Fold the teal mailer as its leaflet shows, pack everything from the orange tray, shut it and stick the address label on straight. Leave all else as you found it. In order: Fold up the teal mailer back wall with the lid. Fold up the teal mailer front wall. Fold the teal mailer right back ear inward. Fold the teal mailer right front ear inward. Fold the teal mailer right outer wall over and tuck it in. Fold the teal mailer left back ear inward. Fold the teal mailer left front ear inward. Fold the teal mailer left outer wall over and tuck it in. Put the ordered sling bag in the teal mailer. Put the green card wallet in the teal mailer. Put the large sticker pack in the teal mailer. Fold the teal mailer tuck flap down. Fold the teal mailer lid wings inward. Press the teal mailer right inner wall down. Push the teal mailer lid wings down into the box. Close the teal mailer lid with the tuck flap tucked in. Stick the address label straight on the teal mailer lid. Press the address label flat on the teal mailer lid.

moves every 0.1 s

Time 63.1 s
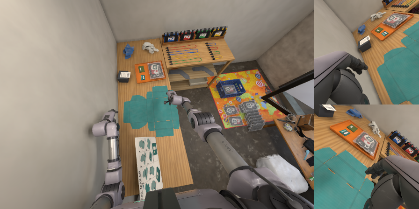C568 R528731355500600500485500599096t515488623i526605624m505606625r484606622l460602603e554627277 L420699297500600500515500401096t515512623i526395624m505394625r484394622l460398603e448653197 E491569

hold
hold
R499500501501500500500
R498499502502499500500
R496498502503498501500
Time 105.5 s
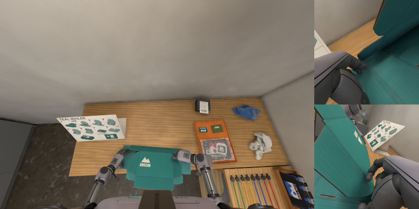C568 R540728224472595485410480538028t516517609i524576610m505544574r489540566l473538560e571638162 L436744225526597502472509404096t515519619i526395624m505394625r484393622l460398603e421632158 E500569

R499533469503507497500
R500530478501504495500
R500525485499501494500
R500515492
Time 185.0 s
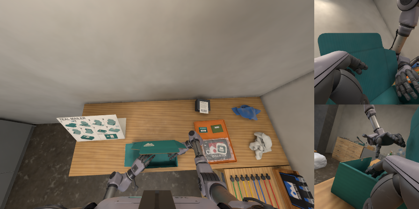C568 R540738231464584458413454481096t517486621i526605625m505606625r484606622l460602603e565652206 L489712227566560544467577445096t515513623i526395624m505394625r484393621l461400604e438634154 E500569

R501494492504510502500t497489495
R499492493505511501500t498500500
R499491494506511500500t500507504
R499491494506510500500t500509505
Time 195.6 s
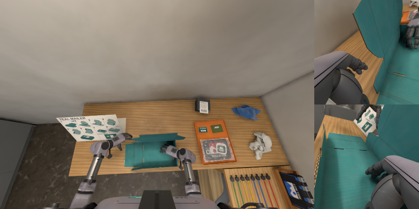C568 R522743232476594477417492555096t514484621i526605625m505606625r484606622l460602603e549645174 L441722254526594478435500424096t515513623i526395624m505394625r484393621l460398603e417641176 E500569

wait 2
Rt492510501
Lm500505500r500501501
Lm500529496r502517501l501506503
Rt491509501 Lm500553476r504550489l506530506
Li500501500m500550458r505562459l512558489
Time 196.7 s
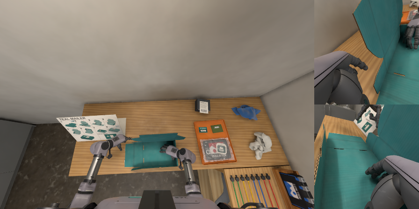C568 R522743232476594477417492555096t515484621i526605625m505606625r484606621l460602603e549645175 L441722254526594478435500424072t515513623i526396624m505456575r489461570l473463563e417641176 E500569

Lr500499496l500499496
Lr500499497
Rt492509501
Rr502476504
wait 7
R502513496498499500500
hold
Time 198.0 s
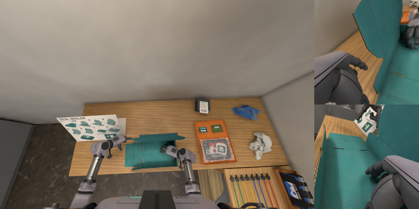C568 R522743232476594477417492555096t515484621i526605625m505606625r484606622l460602603e549645175 L441722254526594478435500424072t515513623i526396624m505456575r489460566l473462560e417641176 E500569

Rt491509501
hold
hold
hold
Rr502475504
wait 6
Rr502475503
hold
Rt490509501
hold
hold
R503513496498499500500 L501506504499499501500t500497501i499507501
L503511507497499501500t500494501i499510501
L505513508497500501500t500491501i499512501
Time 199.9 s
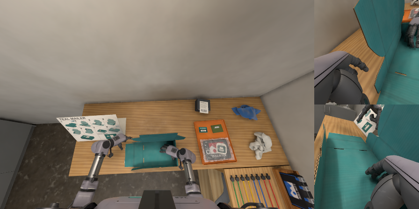C568 R522743232476594477417492555096t515484621i526605625m505606625r484606622l460602603e549645175 L441725255526594476436498424065t515510624i525403625m505456575r489460566l473462559e419643179 E500569

L505514505498500501500t500490500i499510497
Rt490510501r502476503 L506515503t499490499i499510492
L507515502t500490495i500510488
L507515500t500490490i499509488
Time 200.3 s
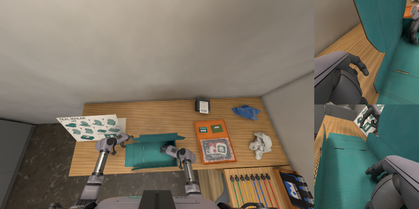C568 R522743232476594477417492555096t515484621i526605625m505606625r484606622l460602603e549645175 L444731257525593474436496424043t515496623i524418617m505456575r489460566l473462559e424646183 E500569

L506514500t501490486i500504493
L506514499501500500500t500491493i500501500
L505515499502500499500t500491500i499508496m500500498r500500498l500500498
Rr502476504 L505515498503500499500t500499498i500501499m500500499r500500499l500501500
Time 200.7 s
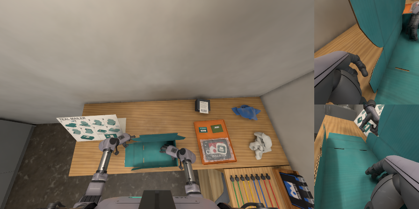C568 R522743232476594477417492555096t515484621i526605625m505606625r484606622l460602603e549645175 L446737257526594476436498424028t516483612i523425611m505456574r489460566l473462559e427647186 E500569

L504514498t500500498i500500501
L502509499501500499500t500502496i500496501m500500501r500500501l500500501
R502513496t490510501 Li500499499
hold
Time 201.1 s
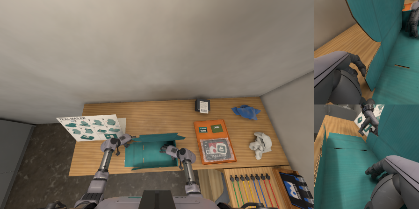C568 R522743232476594477417492555096t515485621i526605625m505606625r484607622l460602603e549645175 L447741256527594478436500424028t516484609i524424610m505456574r489460566l473463559e428648187 E500569

hold
hold
hold
hold
Rr502475503
hold
hold
Rt489510501
hold
L500500500
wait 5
L499499489
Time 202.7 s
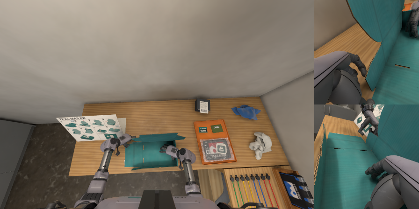C568 R522743232476594477417492555096t515484621i526605625m505606625r484606622l460602603e549645175 L447741256527594478435500424029t516484608i524424609m505456574r489460566l473462559e428648187 E500569

L499499479501498500500
L502500475502495499500
Rr502476503 L506500479503492498500
L507501484504491497500
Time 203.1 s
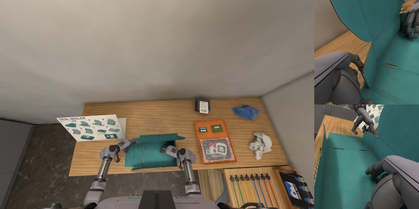C568 R522743232476594477417492555096t515484621i526605625m505606625r484606622l460602603e549645175 L448741247530594483442504418029t516484608i524424609m505456574r489460566l473462559e427645177 E500569

L508502488505492496500
L508502491506492496500
L509501492507491496500
L510500492507492496500
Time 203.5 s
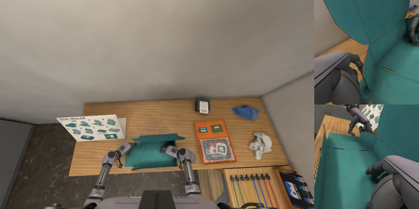C568 R522743232476594477417492555096t515484621i526605625m505606625r484606622l460602603e549645175 L451741244537593496454515413029t516484608i524424609m505456574r489460566l473462559e428642171 E500569

L511499492507492496500
Rr502477504 L511498493508492496500
L512497493508493496500
L512497493508493497500
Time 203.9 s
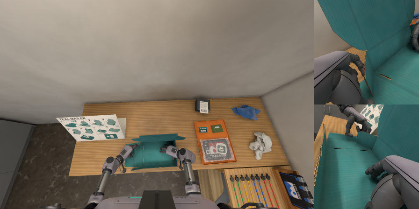C568 R522743232476594477417492555096t515484621i526605625m505606625r484606622l460602603e549645175 L456740241541590511465527410029t516484608i524424609m505456574r489460566l473462559e428640166 E500569

L514498493508493497500i500499501
L520499491505494498500
L526499490503494499500
L531498492502496499500
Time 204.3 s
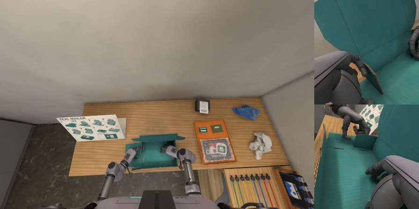C568 R522743232476594477417492555096t515484621i526605625m505606625r484606622l460602603e549645174 L466739238541588521474534410029t516484608i524423610m505456574r489460566l473462559e433639162 E500569

L532499497501497499500
L532499504502495499500
Rr502477503 L531500508503494499500
L526501511505493499500i500500499
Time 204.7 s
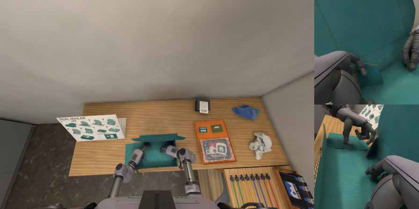C568 R522743232476594477417492555096t515485621i526605625m505606625r484606622l460602603e549645175 L479739240541587528482538409029t516484608i524423610m505456574r489460566l473462559e444639161 E500569

L523501513507492499500
L517501515506494499500
L512502516505496499500
L507501512
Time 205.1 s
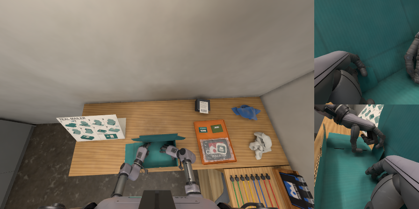C568 R522743232476594477417492555096t515484621i526605625m505606625r484606622l460602603e549645175 L485740247539584538490545411029t516484608i524424609m505456574r489460566l473462559e448642167 E500569

hold
hold
L499500500
L494500493498501500500i500498501
L489499485496504501500
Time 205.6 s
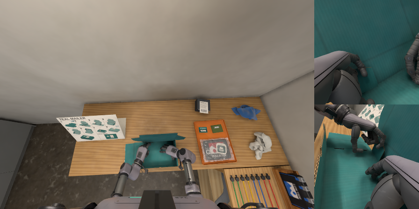C568 R522743232476594477417492555096t515484621i526605625m505606625r484606622l460602603e549645175 L485739246539584538489545411029t516484608i524424609m505456574r489460566l473462559e448642166 E500569

L483499482494507501500
L477499485492508501500
L471499489493508501500
L468499491496507501500
